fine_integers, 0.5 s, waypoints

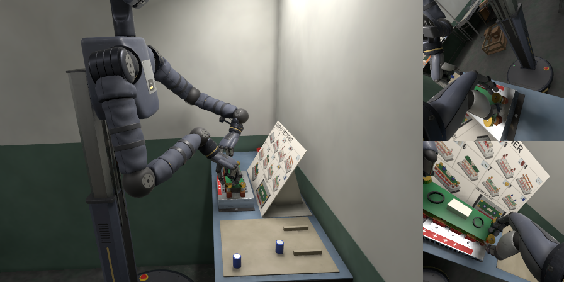R 396 -31 960, 0 0 -100, 100 -4 0, 27, tips 16 26 124, 25 69 126, 6 67 125, -10 43 56, -22 42 51. L 391 184 960, 0 1 -100, 65 76 0, 26, tips 14 -26 124, 24 -67 125, 7 -68 126, -10 -43 56, -22 -42 51. Base. Camera 369 -1039 1475, -3 95 -32, 100 2 -4
39588,-3093,95985,22573,21785,-35,2674,1559,2629,12426,2477,6875,12591,550,6731,12536,-996,4251,5645,-2209,4196,5140,39104,18420,96021,-10803,-29493,-85,2621,1437,-2626,12397,2421,-6690,12535,681,-6804,12593,-1002,-4279,5604,-2180,-4169,5111,0,0,0

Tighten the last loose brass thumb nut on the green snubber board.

39592,-3259,95872,8962,30096,-10,2898,1565,2591,12424,2470,7030,12591,628,6962,12537,-993,4099,6330,-2150,3933,5610,39050,18199,95979,5970,-30892,-5,3017,1531,-2419,12394,2414,-6842,12540,681,-6977,12491,-999,-4053,6225,-2104,-3914,5857,11,3,7
